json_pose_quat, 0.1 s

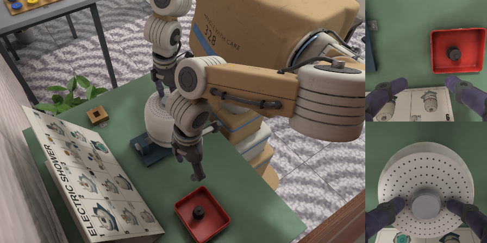R 296 -3 198, 0 0 -100, 1 100 0, 49, tips 0 -33 146, 0 32 147. L 370 204 185, 0 -1 -100, 1 100 -1, 44, tips 0 31 146, 0 -30 146. Base. Camera 565 477 831, -33 -49 -80, -83 56 0
{"right": {"position": [0.296, -0.003, 0.198], "rotation": [0.000, -0.004, -1.000, 0.001], "gripper": 0.049, "thumb": [0.000, -0.033, 0.146], "index": [0.000, 0.032, 0.147]}, "left": {"position": [0.370, 0.204, 0.185], "rotation": [0.000, 0.003, 1.000, -0.004], "gripper": 0.044, "thumb": [0.000, 0.031, 0.146], "index": [0.000, -0.030, 0.146]}, "base": [0.000, 0.000, 0.000]}

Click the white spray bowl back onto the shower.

{"right": {"position": [0.297, -0.003, 0.203], "rotation": [0.000, -0.004, -1.000, 0.000], "gripper": 0.054, "thumb": [0.000, -0.038, 0.146], "index": [0.000, 0.039, 0.147]}, "left": {"index": [0.000, -0.031, 0.146]}}
